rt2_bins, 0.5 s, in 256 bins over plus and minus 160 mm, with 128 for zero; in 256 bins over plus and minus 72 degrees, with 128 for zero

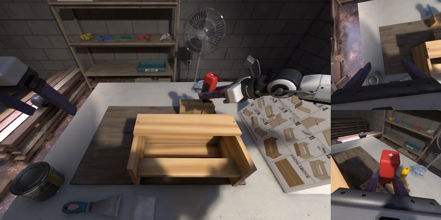R 605 -176 210, 63 53 -57, 64 -76 1, 42. L 414 325 290, 34 0 -94, 0 -100 0, 112. Base. Head 0 43. Camera 153 0 532, 73 0 -68, 0 -100 0

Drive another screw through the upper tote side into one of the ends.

0 128 128 123 128 128 128 191 128 128 128 128 128 128 33 128 128 128 128 128
